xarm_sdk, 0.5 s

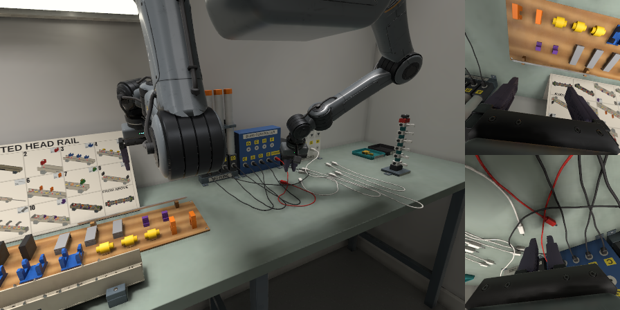R 315 -251 71, 41 -16 -90, 36 93 0, 20. L 314 290 203, 25 0 -97, 0 100 -1, 94. Base. Camera -411 326 428, 87 -39 -31, -42 -91 -5
right.set_servo_cartesian([314.6, -251.3, 71.4, 179.8, 26.0, 158.6])
right.set_gripper_position(178)
left.set_servo_cartesian([314.2, 289.6, 203.0, -179.7, 14.4, -179.8])
left.set_gripper_position(850)
base.move(0.0, 0.0, 0.0)

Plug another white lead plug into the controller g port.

right.set_servo_cartesian([282.9, -289.0, 65.1, 180.1, 25.8, 154.0])
left.set_servo_cartesian([314.0, 289.9, 203.1, -179.8, 14.4, -179.8])
base.move(0.1, 0.0, 0.0)
